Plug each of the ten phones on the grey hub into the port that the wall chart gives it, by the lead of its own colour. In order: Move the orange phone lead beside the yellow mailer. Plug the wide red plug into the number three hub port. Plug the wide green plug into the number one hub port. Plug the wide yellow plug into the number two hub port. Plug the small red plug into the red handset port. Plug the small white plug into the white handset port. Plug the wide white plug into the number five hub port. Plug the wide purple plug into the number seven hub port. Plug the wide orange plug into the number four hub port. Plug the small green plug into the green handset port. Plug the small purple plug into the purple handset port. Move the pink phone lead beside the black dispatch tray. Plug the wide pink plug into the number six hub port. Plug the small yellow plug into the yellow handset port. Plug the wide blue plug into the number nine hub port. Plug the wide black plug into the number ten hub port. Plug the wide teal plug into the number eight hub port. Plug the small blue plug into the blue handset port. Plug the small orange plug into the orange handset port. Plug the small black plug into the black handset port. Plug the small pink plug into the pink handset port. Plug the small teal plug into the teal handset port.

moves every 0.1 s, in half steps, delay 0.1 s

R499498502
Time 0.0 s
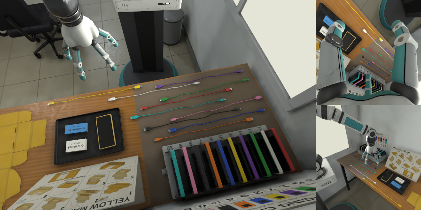C567 R440613346500600500600500504158t500410647i585472647m553573647r447573647l415472647e463505434

B501497501
B503487505
B505475509
B508463513
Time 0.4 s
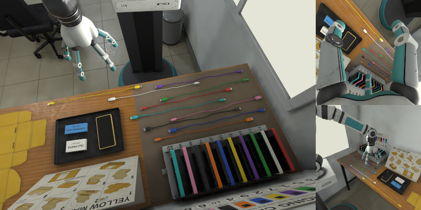C567 R439613345499600500600501506158t500410647i585472647m553573647r447573647l415472647e461505433

B510453516
B512445520
B513441522
B514439522
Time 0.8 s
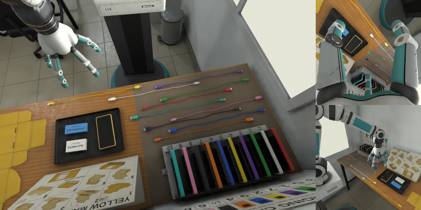C567 R421613336500600500599500512158t500410647i585472647m553573647r447573647l415472647e438505425

B514439522
B513441522
B511446520
B510454516
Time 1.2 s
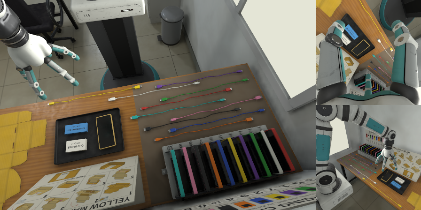C567 R407613327500600500598500517158t500410647i585472647m553573647r447573647l415472647e421505419

B508465512
B505476509
B502488505
hold
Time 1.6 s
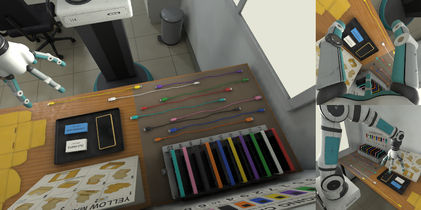C567 R398614321500600500598500521158t500410647i585472647m553573647r447573647l415472647e407505412

hold
hold
hold
hold
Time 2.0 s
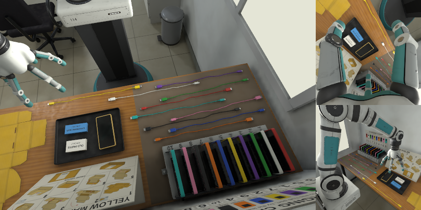C567 R399613322500600500598500521158t500410647i585472647m553573647r447573647l415472647e407505412

hold
hold
R513502501499494504500t500501500i499500500l501500500
R527508500499488511500t500504500i496501500m498497500r502497500l504501500
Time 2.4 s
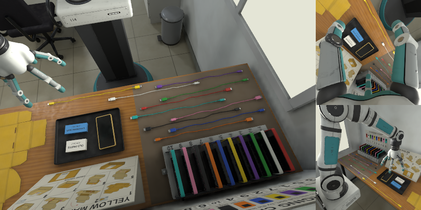C567 R398613322499600500598500521158t500410647i585472647m553573647r447573647l415472647e407505412

R541514500498480517500t500507500i493502500m496494500r504494500l507502500
R553518499497476521500t500510500i491503500m494492500r506492500l509503500
R560520500498474523500t500510500i490503500m494491500r506491500l510503500
R560522500498472523500t500509500i490504500m494491500r506491500l510504500
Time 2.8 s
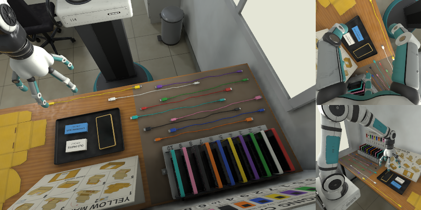C567 R410618321484599497591516538143t500421647i575475647m547564647r453564647l425475647e411505411

R557520498497472521500t500506500i490504500m494491500r506491500l510504500
R556520501495470520500t500505500i490504500m493491500r507491500l510504500
R554520501494470518500t500505500i490503500m493491500r507491500l510503500
R554520501494468516500t500506500i490503500m493491500r507491500l510503500
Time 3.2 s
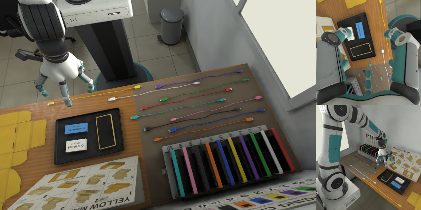C567 R422622320469595489576531557120t500429647i564480647m539554647r461554647l436480647e417506408

R553520499494468516500t500507500i489503500m493491500r507491500l511503500
R551520500494468516500t500508500i489503500m493491500r507491500l511503500
R552518502494468516500t500509500i489503500m493491500r507491500l511503500
R552518502494468516500t500509500i489504500m493490500r507490500l511504500
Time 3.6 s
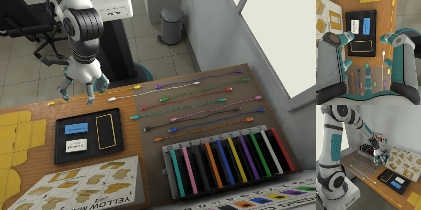C567 R434627319462589476556543571097t500438647i551483647m531543647r469543647l449483647e423508406

R553520499493470514500t500509500i489504500m493490500r507490500l511504500
R551520500493470514500t500509500i489504500m493490500r507490500l511504500
R549520500495466512500t500510500i494502500m497495500r503495500l506502500
R549518500494464510500t500511500i494502500m497495500r503495500l506502500
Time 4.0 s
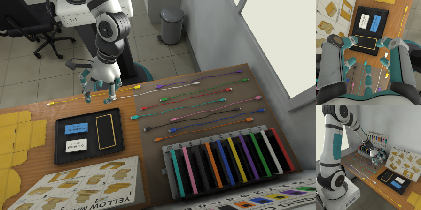C567 R445631319459584465535550579074t500447647i540487647m524533647r476533647l460487647e429509405

R548518501494466508500t500511500
R548518501496466507500t500505499i498500499m499499499r501499499l502500499
R548518501496464507500t500508498i488504496m493490496r507490496l512504496
R547518499496464507500t500502500i499500500m499500500r501500500l501500500
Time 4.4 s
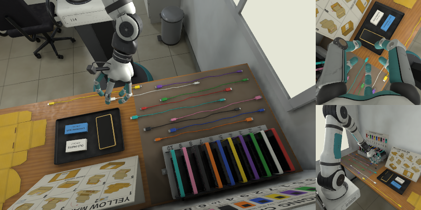C567 R458636318466580450506555583060t500459646i535488646m522529646r478529646l465489646e435512404

R547516499496466507500t500501500i499500500m499500500r501500500l501500500
R548518501496466507500t500507498i493503498m495494498r505494498l507503498
R548518501496464507500t500502501i503499501m502502501r498502501l497499501
R545518499496464507500t500501501i503499501l497499501
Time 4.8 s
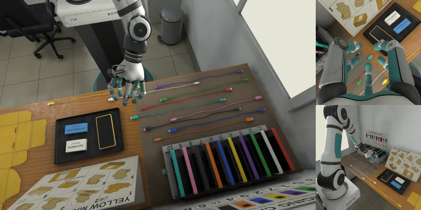C567 R468639317474576441484557581050t500464645i530490645m518526645r482526645l470490645e439513403

R546518501498464507500
R545516499499464504500t500499500
R545516499499464504500
R545516499499464504500
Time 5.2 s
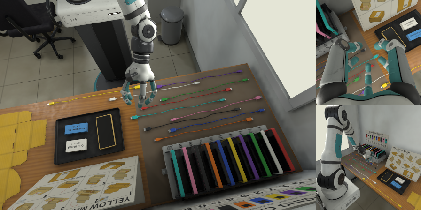C567 R480644316489574434457556571058t500463647i535489647m522530647r478530647l465489647e443516401

R541514498501468504500
R535512500501472504500
R527508500500476502500
R518506500500482502500
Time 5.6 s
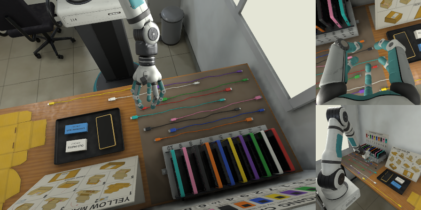C567 R489647316501575433441554560058t500463647i535488647m522530647r478530647l465489647e446518400

R510504500500490500500
R508502500500494500500
R502498501500496500500
hold
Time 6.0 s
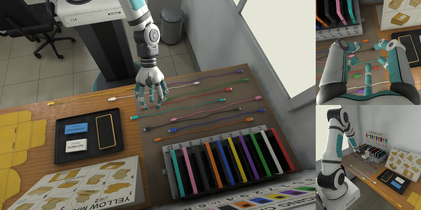C567 R491648315504575434437554557058t500463647i535488647m522530647r478530647l465489647e446518399

hold
R498498500
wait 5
R495496503
hold
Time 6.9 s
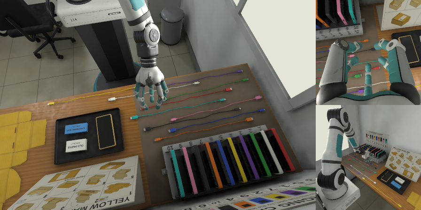C567 R491648315504575434437554557058t500463647i535488647m522530647r478530647l465489647e446518399

hold
hold
R498504492504504501500t500499500i501500500m501501500r499501500l499500500
R498512484511508501500
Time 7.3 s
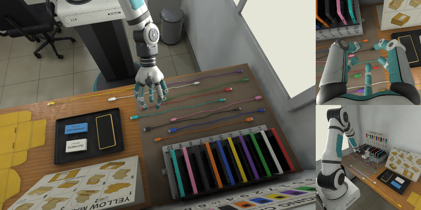C567 R491648315503576435438553558058t500463647i535488647m522530647r478530647l465489647e446519399

R500522473517512502500
R500526465521516503500i501500500
R501530461523520502500
R501532461525520502500
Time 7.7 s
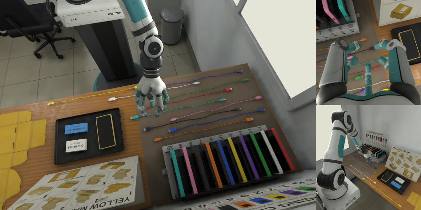C567 R491654309496583445443544570060t500462647i536488647m523531647r477531647l464489647e448523394

R500534459527520502500
R500534457528520503500
R501536454528520503500
R501538454529520501500
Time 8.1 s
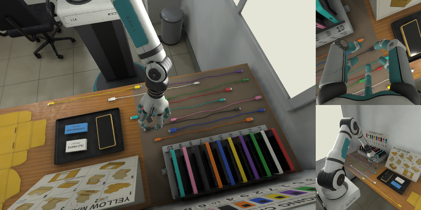C567 R491662300486592464455526585060t500462647i536488647m523531647r477531647l464488647e452534383

R499538455529522501500
R499536455528522503500
R500534459526520504500
R501530463523518502500
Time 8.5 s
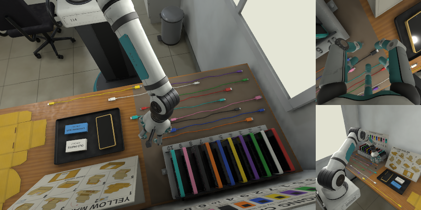C567 R491672289480598491471503596060t500462647i536488647m523531647r477531647l464488647e455558368

R499532471516514500500
R498536484510508500500
R496534493
R498530499
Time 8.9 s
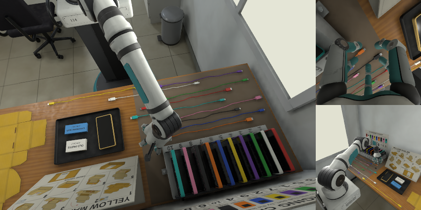C567 R491680285479598502478493597060t500462647i536488647m523531647r477531647l464488647e455575362

R498526500
R499524502
R499522502
R498522500
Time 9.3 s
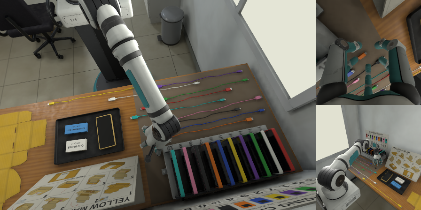C567 R492686285479598501478494597060t500462647i536488647m523531647r477531647l464488647e456579362

R496516501
hold
hold
R495498514
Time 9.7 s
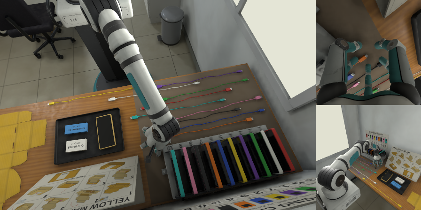C567 R491688285479598501478494597060t500462647i536488647m523531647r477531647l464488647e456581362

R491498523
R490496527
R490494527
R494486518
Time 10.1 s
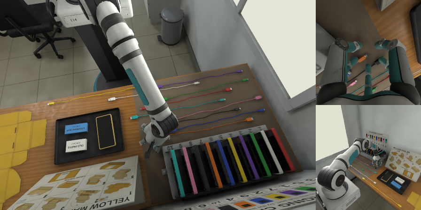C567 R490688290479598501477494597060t500462647i536488647m523531647r477531647l464488647e456573363

R496474507
R498460500
R498452500
R497468503
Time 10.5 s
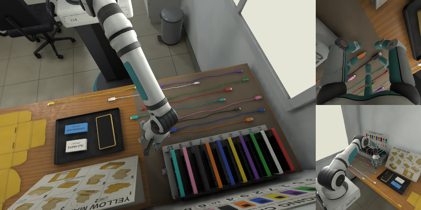C567 R490681290479598501477494597060t500462647i536488647m523531647r477531647l464488647e455567364

R497488503
hold
hold
R502498500501506494500
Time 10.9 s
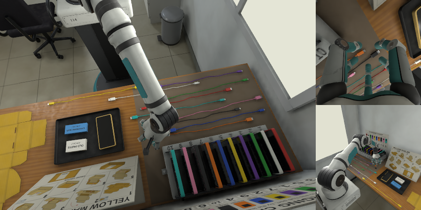C567 R490679291479598501477494597060t500462647i536488647m523531647r477531647l464488647e455566364

R504496499499512488500
R508496498500520484500
R510498500501524477500
R513500501500526475500
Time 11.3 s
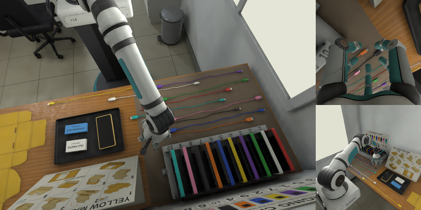C567 R492679290492600503490496599060t500462647i536488647m523531647r477531647l464488647e452564363

R512498499500526475500
R510498500501522477500
R506498501500518482500
R504498501499512488500
